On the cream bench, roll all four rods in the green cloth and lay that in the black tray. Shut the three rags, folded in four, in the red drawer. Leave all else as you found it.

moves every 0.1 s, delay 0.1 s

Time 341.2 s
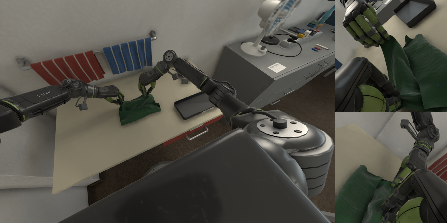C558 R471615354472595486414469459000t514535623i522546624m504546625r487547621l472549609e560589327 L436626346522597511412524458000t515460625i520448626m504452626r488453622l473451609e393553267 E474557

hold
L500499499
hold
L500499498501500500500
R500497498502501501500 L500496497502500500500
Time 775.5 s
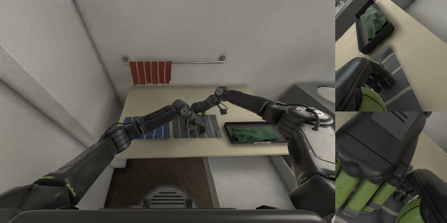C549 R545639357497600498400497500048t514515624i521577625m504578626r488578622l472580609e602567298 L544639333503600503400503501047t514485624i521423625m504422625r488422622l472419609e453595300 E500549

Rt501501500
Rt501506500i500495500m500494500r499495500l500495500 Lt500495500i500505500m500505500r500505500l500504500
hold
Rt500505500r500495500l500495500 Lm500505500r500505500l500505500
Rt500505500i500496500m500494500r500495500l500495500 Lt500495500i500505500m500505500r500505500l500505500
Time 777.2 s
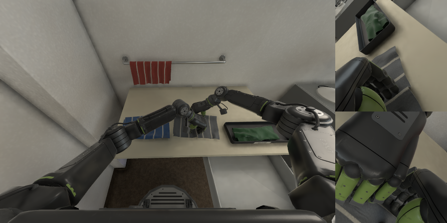C549 R545639357497600498400497501025t515517624i521560625m504554625r487558622l472558609e601566298 L545639333503600503400503501027t515485624i521441626m504444625r488444622l473442609e453595299 E500549

Ri500495500m500495500r500494500l500495500 Lm500505500r500506500l500506500
Ri500495500m501496500r500494500l500495500 Li500507499m500505500r500505499l500506500
Ri500495500r500494500l500495500 Li500507499m500506500
Ri500494500 Lt500492500i500503499m500501499
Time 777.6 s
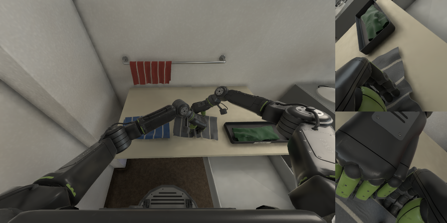C549 R545639357497600498400497501019t515517624i521554626m504548626r487551622l472552609e601566298 L544639333503600503400503501021t515484624i521447626m504449626r487451622l472449610e453595299 E500549

Ri500494499 Lt501482498i499506498m500503498
Rt500513499i499496499m500498499 Lt502471494i499509496m501506496r500501500
Rt501524496i499493497m500496498 Lt503467491i499512495m501509497
Rt502532492i498489495m500494496 Li499513494m501508497
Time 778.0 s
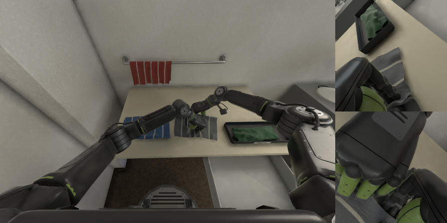C549 R545639357497600498400497501015t515517625i521548625m504546625r487547622l472549609e602567298 L544639333503600503400503501006t514474624i521454624m504452625r487452622l472451609e453595299 E500549

Rt502530491i498487494m500494497
Lt504477492i500513494
Ri499489495m501496498 Lt504476492
Rt502525492
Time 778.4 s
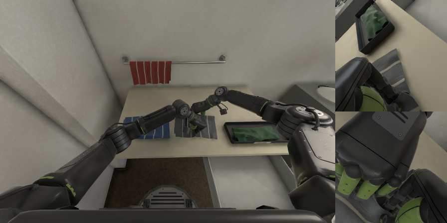C549 R545639356497600498400497501000t516530624i522544623m503543624r487547622l472549609e601567298 L544639333503600503400503501001t514470623i519454624m504453625r487452622l472451609e453595299 E500549

hold
Rt502525491 Lt503475492
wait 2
R500500499 L498501499
R500498499 L498498499
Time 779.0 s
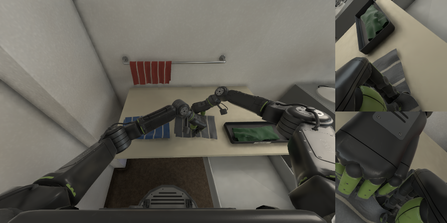C549 R545639356497600498400497501000t516531624i521545624m504544624r487547622l472549609e602567298 L544639333503600503400503501001t514469624i521454624m504453626r487452622l472451609e453595299 E500549

R500494499 L498495499
R500490499 L498491499
R499486499 L499486498
R499485499 L499484497
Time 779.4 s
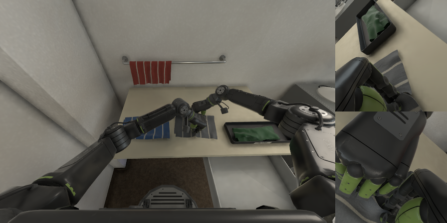C549 R545636356497600498400497501000t516531624i521545624m504544624r487547622l472549609e602566297 L544636333503600503400503501001t514469624i521454624m504452626r487452622l472451609e452594299 E500549

R499485499 L499485498
R499485500e501491501 L499486499
R500486500e500490503 L499487499
R500488500e501494500 L499488498
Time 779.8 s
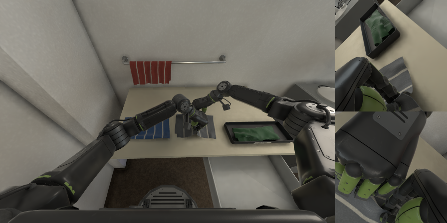C549 R545630356497600498400497501000t516531624i521545624m504544624r487547622l472549609e603562297 L544630333503600503400503501001t514469624i521454624m504452626r487452622l472451609e452592301 E500549

R499491499 L499491498
R499493499 L499494499
L499496499
hold
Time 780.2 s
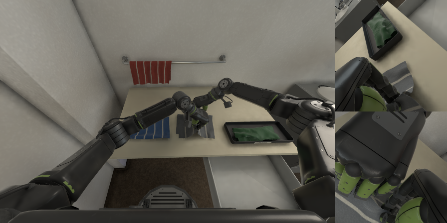C549 R545627356497600498400497501000t516531624i521546624m504544624r487547622l472549609e604560297 L544627333503600503400503501001t514469624i521454624m504452626r487452622l472451609e451591302 E500549

hold
hold
R499496499 L499496498
R499492499 L499493498
R500488499 L499488499
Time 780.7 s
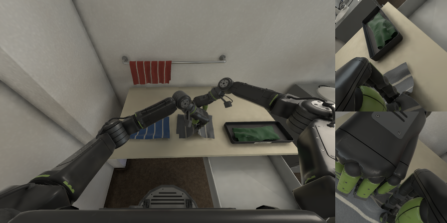C549 R545626356497600498400497501000t516531624i521546624m504544624r487547622l472549609e604560297 L544626332503600503400503501001t514469624i521454624m504452626r487452622l472451609e451591302 E500549

R500485499 L499485499
R499481499 L499482498
R499480499 L499480498e499489506
R500479499 L499479499
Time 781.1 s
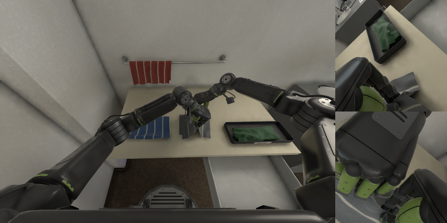C549 R545619356497600498400497501000t516531624i521546624m504544624r487547622l472549609e605557296 L544619332503600503400503501001t514469624i521454624m504452626r487452622l472451609e451588303 E500549

R500479499 L498480499
R499479499e500489501 L499479498
R499479499e499488502 L499479498
R499481499 L499481498
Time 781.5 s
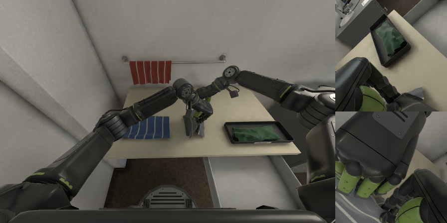C549 R545611356497600498400497501000t516532624i521546624m504544624r487547622l472549609e606553296 L544611333503600503400503501001t514469624i521454624m504452626r487451622l472451609e451583306 E500549

R499484500 L499484499
R500488500 L499488499
R500491499 L499491499
R499494499 L499495498
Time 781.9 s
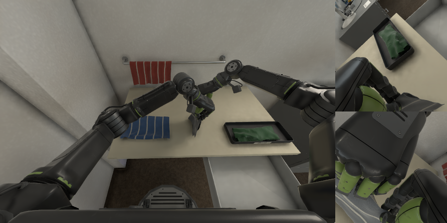C549 R545605356497600498400497501000t516532624i521546624m504544624r487547622l472549609e607550296 L544605333503600503400503501001t514469624i521454624m504452626r487451622l472451609e452580307 E500549

R499497499
hold
hold
hold
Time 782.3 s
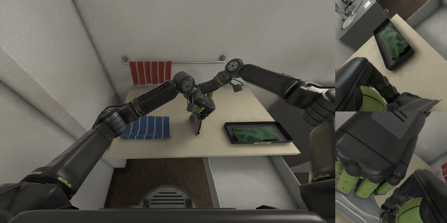C549 R545605356497600498400497501000t516532624i521546624m504544624r487547622l472549609e607550295 L544605332503600503400503501001t514469624i521454624m504452626r487451622l472451609e452580307 E500549

hold
hold
hold
hold
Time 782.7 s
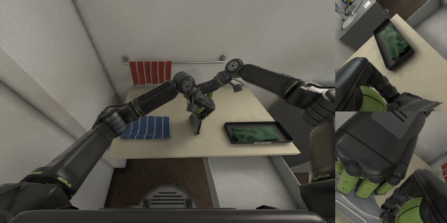C549 R545605356497600498400497501000t516532624i521546624m504544624r487547622l472549609e607550295 L544605332503600503400503501001t514469624i521454624m504452626r487451622l472451609e452580307 E500549

hold
hold
hold
hold
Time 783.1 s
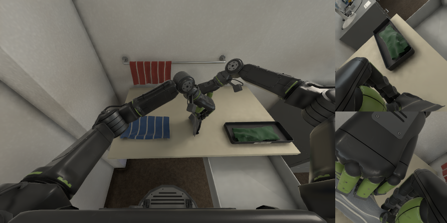C549 R545605356497600498400497501000t516532624i521546624m504544624r487547622l472549609e607550295 L544605332503600503400503501001t514469624i521454624m504452626r487451622l472451609e452580307 E500549

hold
hold
hold
hold
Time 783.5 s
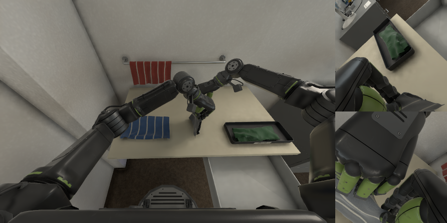C549 R545605356497600498400497501000t516532624i521546624m504544624r487547622l472549609e607550295 L544605332503600503400503501001t514469624i521454624m504452626r487451622l472451609e452580307 E500549

hold
hold
hold
hold
